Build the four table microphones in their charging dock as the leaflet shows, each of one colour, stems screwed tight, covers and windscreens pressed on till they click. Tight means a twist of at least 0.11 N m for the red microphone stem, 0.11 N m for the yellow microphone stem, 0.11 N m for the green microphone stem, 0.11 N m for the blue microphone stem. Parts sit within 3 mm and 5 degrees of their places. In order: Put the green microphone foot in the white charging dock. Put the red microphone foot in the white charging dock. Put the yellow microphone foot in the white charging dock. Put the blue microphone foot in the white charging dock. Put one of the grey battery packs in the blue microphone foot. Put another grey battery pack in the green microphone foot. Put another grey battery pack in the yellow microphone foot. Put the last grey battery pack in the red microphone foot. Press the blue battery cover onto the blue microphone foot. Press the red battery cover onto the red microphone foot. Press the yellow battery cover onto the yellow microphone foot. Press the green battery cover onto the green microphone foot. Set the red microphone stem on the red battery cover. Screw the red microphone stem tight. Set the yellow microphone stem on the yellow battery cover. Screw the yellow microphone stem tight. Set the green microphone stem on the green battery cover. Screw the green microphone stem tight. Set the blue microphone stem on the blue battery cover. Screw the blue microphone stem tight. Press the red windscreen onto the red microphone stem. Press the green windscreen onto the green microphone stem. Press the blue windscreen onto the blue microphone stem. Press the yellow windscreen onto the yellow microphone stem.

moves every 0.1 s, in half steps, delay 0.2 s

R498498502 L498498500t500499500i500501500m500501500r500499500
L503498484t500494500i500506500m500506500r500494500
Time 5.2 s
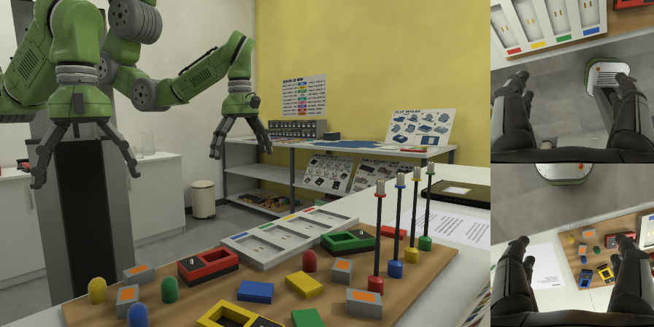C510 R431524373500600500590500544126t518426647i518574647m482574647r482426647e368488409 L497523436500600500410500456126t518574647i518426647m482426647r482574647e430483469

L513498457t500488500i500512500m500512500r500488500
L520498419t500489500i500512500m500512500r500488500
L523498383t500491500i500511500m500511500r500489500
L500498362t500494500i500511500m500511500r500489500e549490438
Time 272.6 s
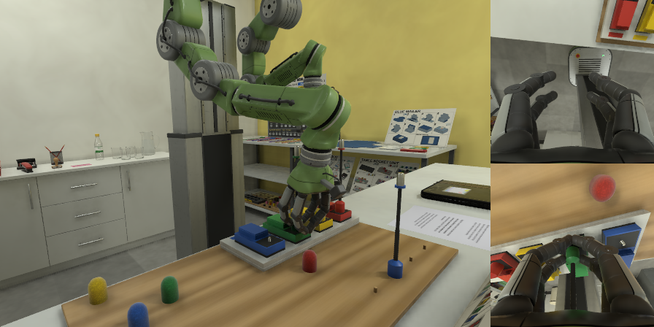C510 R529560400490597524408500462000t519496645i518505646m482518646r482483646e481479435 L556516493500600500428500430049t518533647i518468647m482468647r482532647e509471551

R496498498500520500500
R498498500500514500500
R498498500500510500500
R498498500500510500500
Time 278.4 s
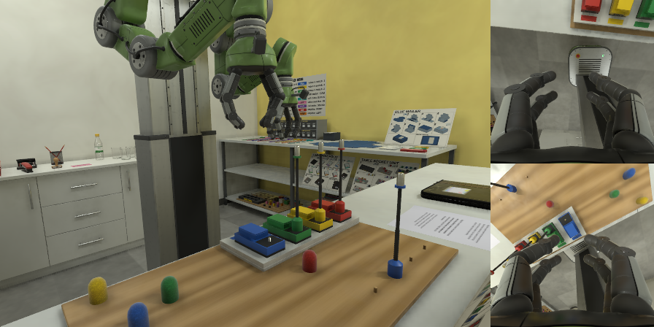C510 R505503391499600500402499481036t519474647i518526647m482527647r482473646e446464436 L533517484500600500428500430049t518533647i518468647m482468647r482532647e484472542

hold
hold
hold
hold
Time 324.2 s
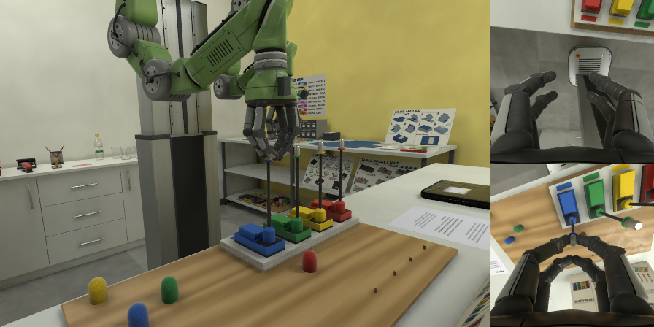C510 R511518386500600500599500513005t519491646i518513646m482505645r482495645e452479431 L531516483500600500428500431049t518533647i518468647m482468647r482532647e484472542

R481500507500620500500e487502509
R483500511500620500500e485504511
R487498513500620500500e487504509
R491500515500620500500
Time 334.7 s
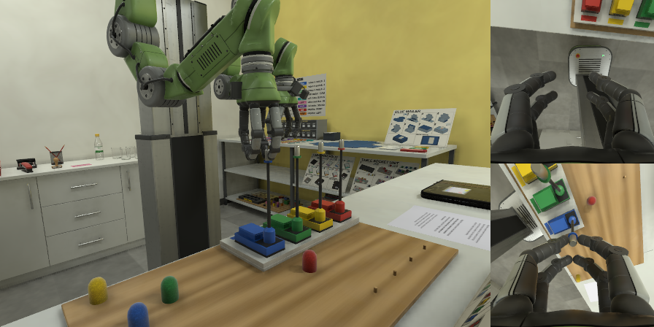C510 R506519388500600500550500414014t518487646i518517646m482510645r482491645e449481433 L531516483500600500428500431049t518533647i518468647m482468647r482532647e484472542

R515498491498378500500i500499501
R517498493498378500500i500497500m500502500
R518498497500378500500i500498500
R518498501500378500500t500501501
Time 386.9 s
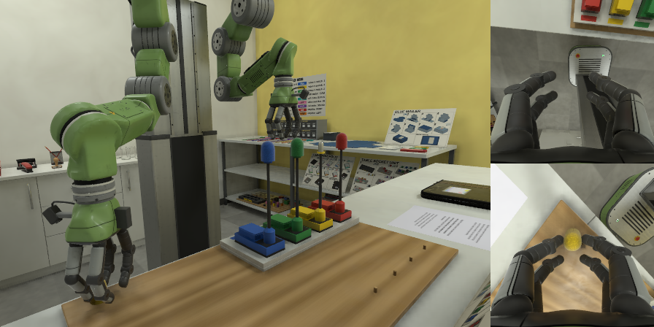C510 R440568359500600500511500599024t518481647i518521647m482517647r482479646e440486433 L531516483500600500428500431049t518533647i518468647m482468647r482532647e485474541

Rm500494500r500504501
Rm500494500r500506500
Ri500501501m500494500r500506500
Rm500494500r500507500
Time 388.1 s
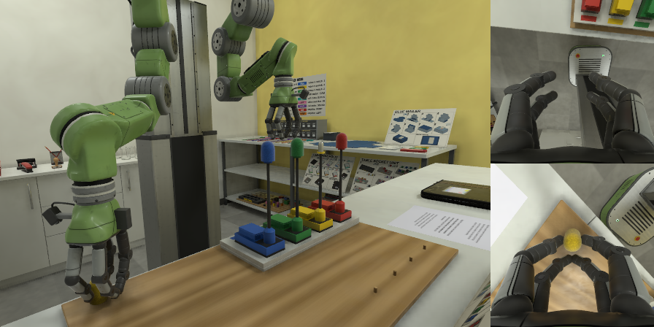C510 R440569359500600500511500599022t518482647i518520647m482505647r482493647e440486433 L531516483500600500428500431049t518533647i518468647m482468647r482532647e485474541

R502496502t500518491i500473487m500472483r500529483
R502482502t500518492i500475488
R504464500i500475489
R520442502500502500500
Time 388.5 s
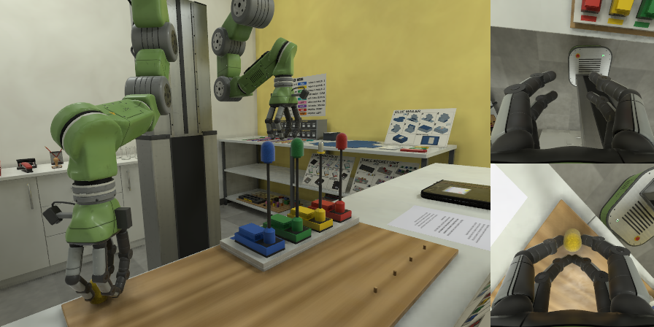C510 R440566359500600500511500599020t518482646i518519646m482504647r482494647e440486434 L531516483500600500428500431049t518533647i518468647m482468647r482532647e485474541

R542424503500506500500
R568410505500512500500
R590400509502516500500
R607396514502518500500
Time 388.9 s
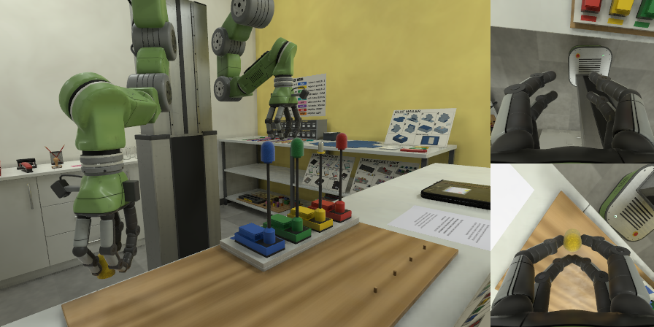C510 R448553359500600499515501599020t518482646i518519646m482504647r482494647e441484436 L531516483500600500428500431049t518533647i518468647m482468647r482532647e485474541

R615394521502520500500
R618394525502522498500
R616396531502522498500
R614396535502522498500
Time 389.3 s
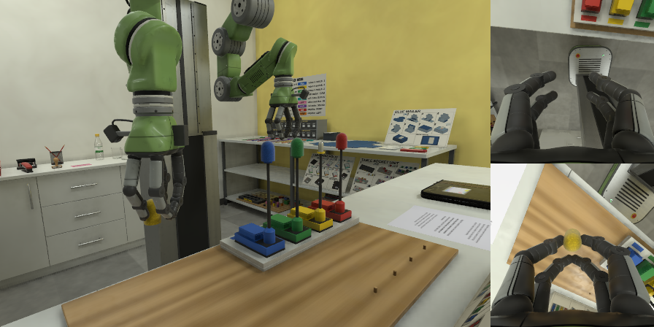C510 R470531363499600499529501596020t518482646i518519646m482504647r482494647e443479434 L531516483500600500428500431049t518533647i518468647m482468647r482532647e485474542

R611396541502522498500
R609406544502522498500
R607420550502522498500
R602440556502522498500
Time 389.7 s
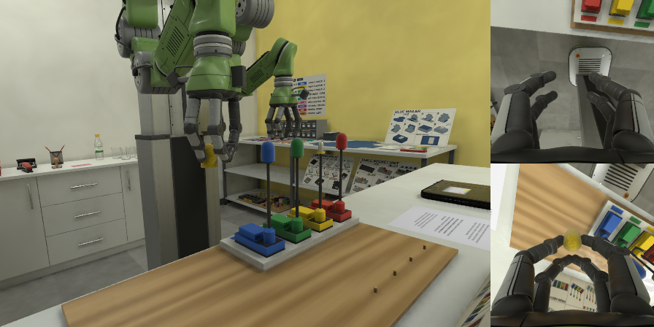C510 R493511370499600499543501590020t518482646i518519646m482504647r482494647e449471429 L531516483500600500428500431049t518533647i518468647m482468647r482532647e485474542

R598458560502520498500
R595478565502520498500
R593492571502522498500
R590500577502522498500
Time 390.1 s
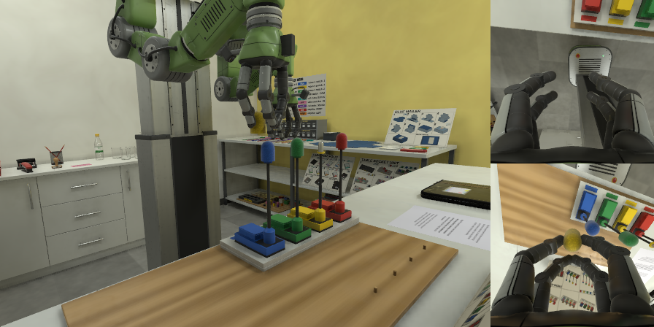C510 R514501382499600499556501583020t518482646i518519646m482504647r482494647e457466426 L531516483500600500428500431049t518533647i518468647m482468647r482532647e485474542

R588500581500522498500
R584500585500522498500
R580502588502520498500
R570516584502518498500
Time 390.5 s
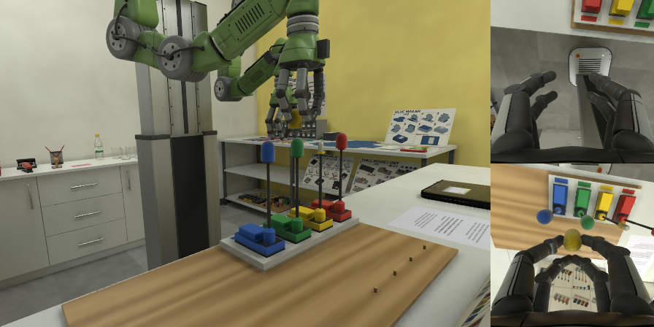C510 R532502398499600499569501573020t518482646i518519646m482504647r482494647e467467428 L531516483500600500428500431049t518533647i518468647m482468647r482532647e485474542

R559530575500516498500
R540536557500512498500
R525530540502508498500
R513518519
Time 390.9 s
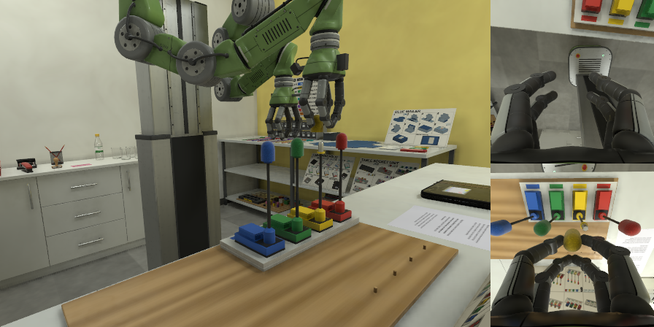C510 R545508414499600499577501564020t518482646i518519646m482504647r482494647e475471431 L531516484500600500428500431049t518533647i518468647m482468647r482532647e485474542

R504506506500502498500
hold
hold
hold
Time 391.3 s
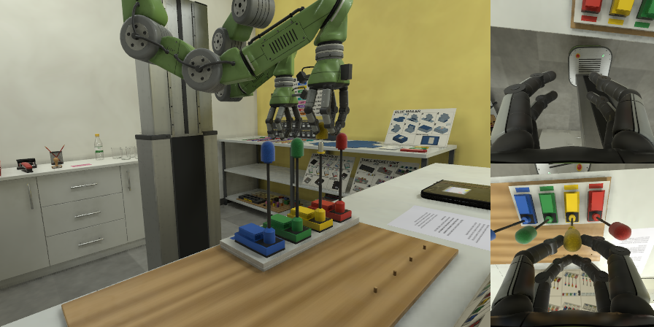C510 R547509415499600500578501563020t518482646i518519646m482504647r482494647e477473432 L531516483500600500428500431049t518533647i518468647m482468647r482532647e485474541

hold
R496498500
hold
hold
hold
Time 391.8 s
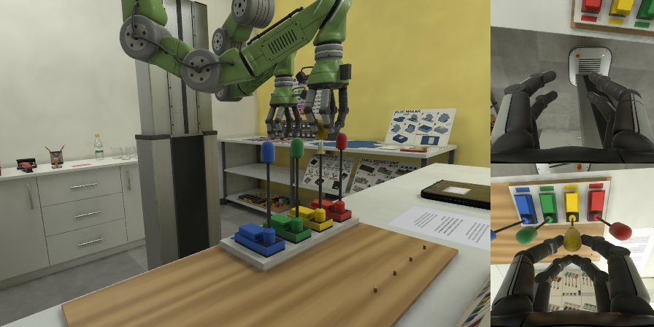C510 R546509415500600500578500563020t518482646i518519646m482504647r482494647e476473432 L531516484500600500428500431049t518533647i518468647m482468647r482532647e485474541

R498502502
R498506502
R498508500
R498506500e498500500
R496508500e496498502
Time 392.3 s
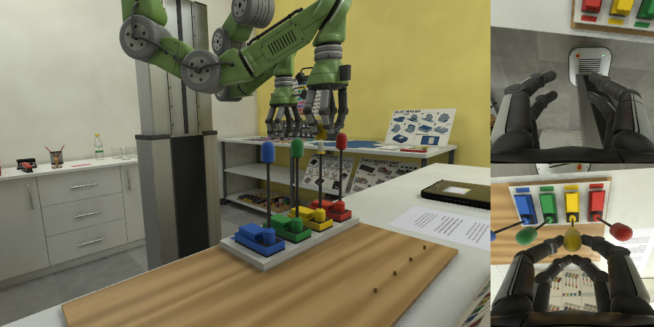C510 R546510415500600500578500563020t518482646i518519646m482504647r482494647e476474432 L531516484500600500428500431049t518533647i518468647m482468647r482532647e485474541

R496508500e496498502
R496514500e496504502
R498520502e496508502
R498522502e494510502
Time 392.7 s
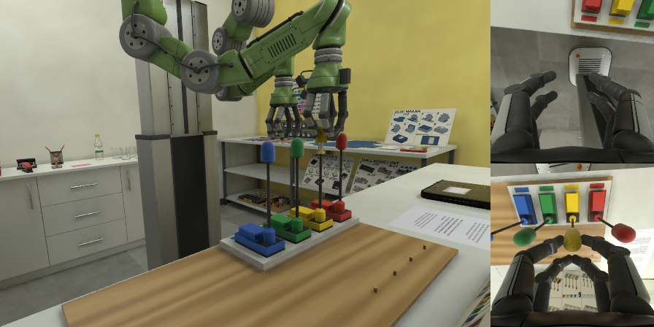C510 R546512415500600500578501563020t518482646i518519646m482504647r482494647e475474432 L531516484500600500428500431049t518533647i518468647m482468647r482532647e485474542

R498520500
R498516500
R498514500
hold
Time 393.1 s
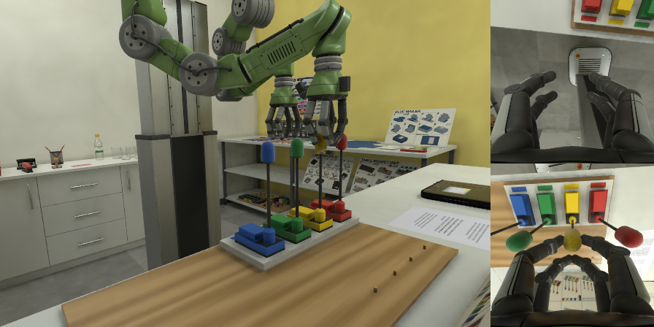C510 R546516415499600500578501563020t518483646i518519646m482504647r482494647e474476432 L531516483500600500428500431049t518533647i518468647m482468647r482532647e485474542

hold
hold
Rt500513495i500481493m500479489r500522489
Rt500504499i500493498m500492497r500508497
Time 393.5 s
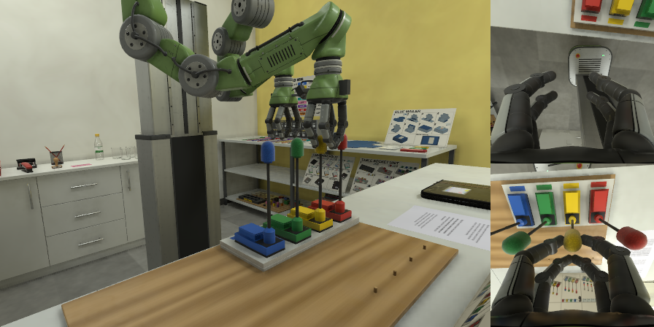C510 R546517415500600500578500563021t518482646i518519646m482505647r482494647e475476432 L531516484500600500428500431049t518533647i518468647m482468647r482532647e485474542

Rt500499500i500501500m500501500r500499500
R496502500t500499500i500501500m500501500
R496500500t500498500i500502500m500502499r500498499
R498492500t500498500i500502500m500502499r500498499
R498470500t500494500i500505500m500506500r500494500
R496448502t500489500i500511500m500517500r500483500
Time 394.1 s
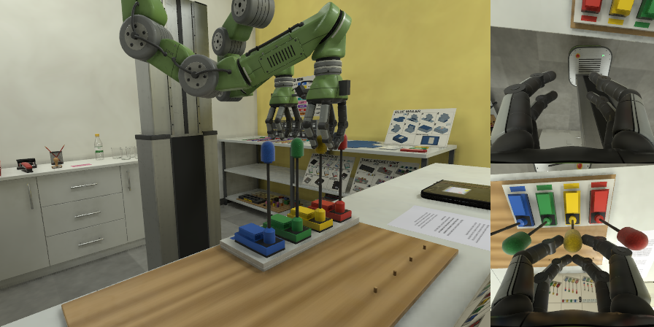C510 R546516415500600500578501563027t518479646i518522646m482507647r482491647e474476432 L531516483500600500428500431049t518533647i518468647m482468647r482532647e485474542

R481440509t500484500i500516500m500525500r500477500
R461448517t500482500i500518500m500527499r500475499
R436468527t500481500i500519500m500524499r500477499
R415488534t500484500i500517500m500519499r500481499
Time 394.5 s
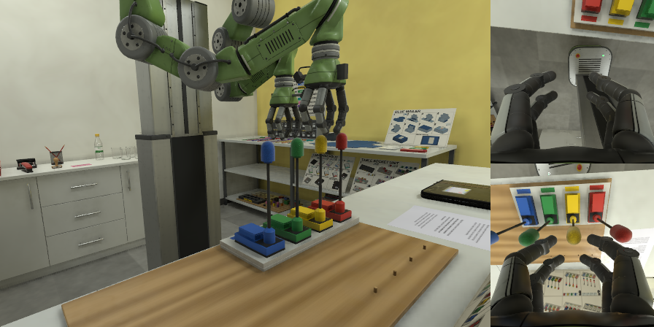C510 R541505417500600499578500563062t518461646i518539647m482532647r482468647e472471433 L531516483500600500428500431049t518533647i518468647m482468647r482532647e485474541

R399500540t500491500i500510500m500512500r500488500
R392500544t500498500i500503500
R401500543t500502500i500498500
R415504536t500503500i500497500r500499500
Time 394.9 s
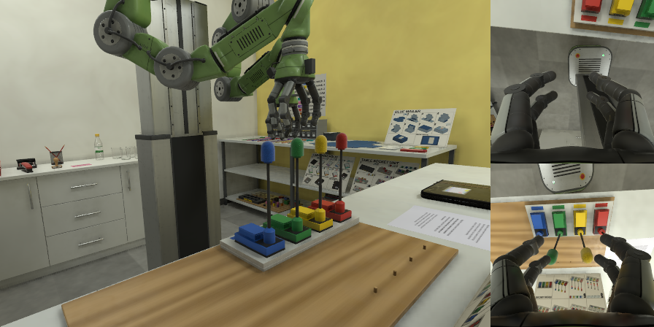C510 R521504426501600499578500563085t518450646i518551647m482547646r482453647e453471438 L531516484500600500428500431049t518533647i518468647m482468647r482532647e485474541

R436514527
R456524519
R479520508
hold
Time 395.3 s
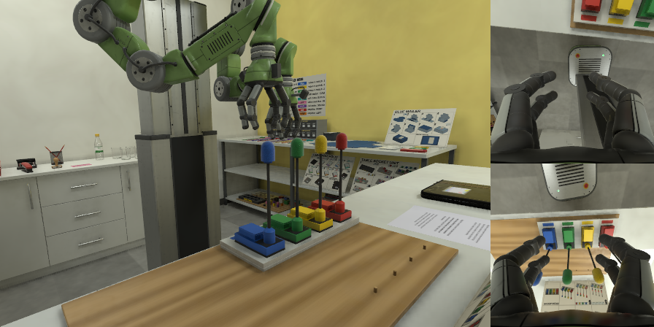C510 R510507431501600499578500563080t518452646i518549647m482547647r482452647e439472440 L531516484500600500428500431049t518533647i518468647m482468647r482532647e485474541

hold
R498500500
hold
hold
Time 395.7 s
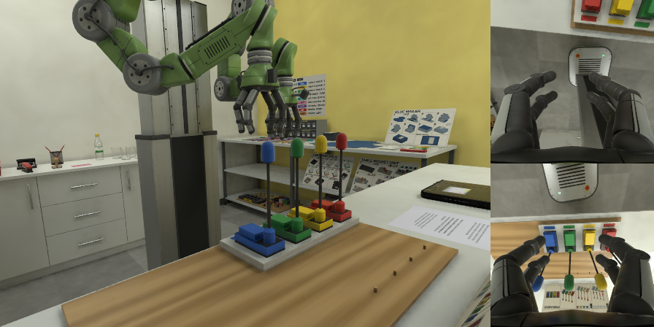C510 R509508431500600500578500563080t518452646i518548647m482547647r482452647e438473440 L531516484500600500428500431049t518533647i518468647m482468647r482532647e485474542

hold
hold
hold
hold
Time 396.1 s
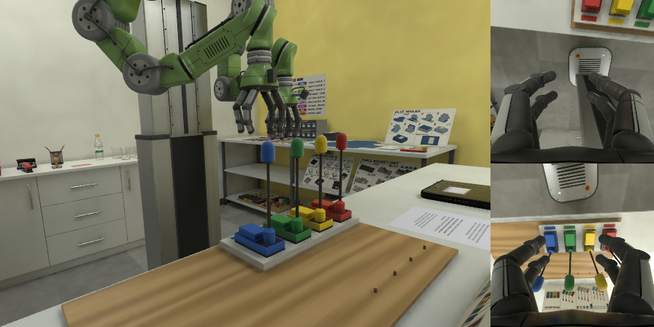C510 R509508431500600500578500563080t518452646i518548647m482547647r482452647e438473440 L531516484500600500428500431049t518533647i518468647m482468647r482532647e485474542

hold
hold
hold
hold
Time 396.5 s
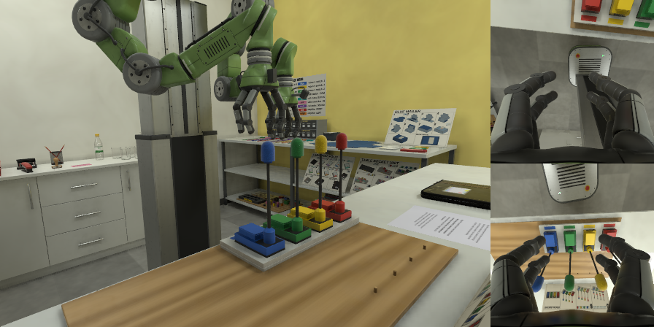C510 R509508431500600500578500563080t518452646i518548647m482547647r482452647e438473440 L531516484500600500428500431049t518533647i518468647m482468647r482532647e485474542

done
